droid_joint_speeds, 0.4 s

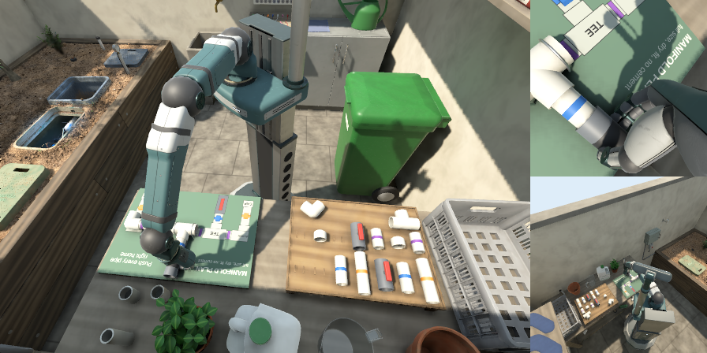R joints -32 79 57 44 -102, 597 288 927, 41 -44 -80, -55 58 -60, 35, tips 15 22 124, 23 72 125, 6 71 125. Torso joints 877. Base. Camera 537 697 1732, -39 -47 -79, -75 67 -2

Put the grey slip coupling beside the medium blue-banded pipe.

[0.00, -0.01, 0.01, 0.00, 0.00, 0.65, -0.004, -0.037, 0.007, 0.000, 0.021, 0.005, -0.001, 0.021, 0.006, 0.000, 0.000, 0.000, 0.000]
